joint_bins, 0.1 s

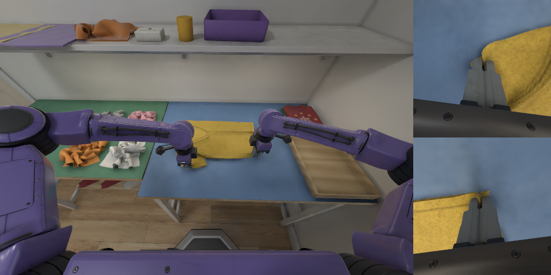R joints 103 55 69 109 -59 -93 -8, 482 -228 14, 1 0 -100, -100 3 -1, 4. L joints 112 32 61 114 -56 -80 6, 424 83 14, 0 0 -100, 100 -3 0, 4. Torso joints 605. Base. Head 0 50. Camera 125 0 556, 64 0 -77, 0 -100 0

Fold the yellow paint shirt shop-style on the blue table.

129 128 128 128 129 127 128 6 131 129 129 128 132 126 127 8 128 128 128 128 128 128
